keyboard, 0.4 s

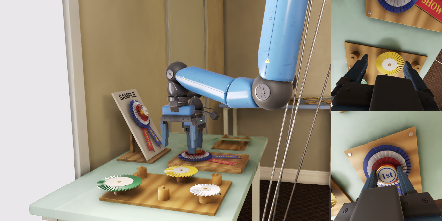R 99 321 1231, -1 100 0, 48 0 88, 49. L 36 257 1063, 0 100 0, 93 0 -37, 88. Base. Camera 375, 0 14 99, 100 4 0

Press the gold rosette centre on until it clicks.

R> f5 x10
